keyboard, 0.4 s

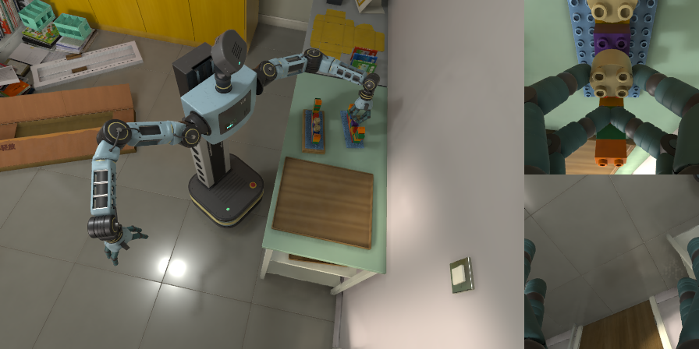R -431 1129 306, 0 100 0, 67 0 75, 112, tips 19 -66 131, 19 66 131, -19 66 131, -19 -66 131. L 575 1251 1030, 0 97 -24, 100 1 2, 25, tips 19 21 130, 19 -21 131, -19 -7 126, -19 5 126. Base. Camera 1358, 5 88 48, 100 -5 0

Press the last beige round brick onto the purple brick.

L> a1 f4 x15 thumb 0 2 1 index 0 -1 1 middle 0 -2 0 ring 0 2 0
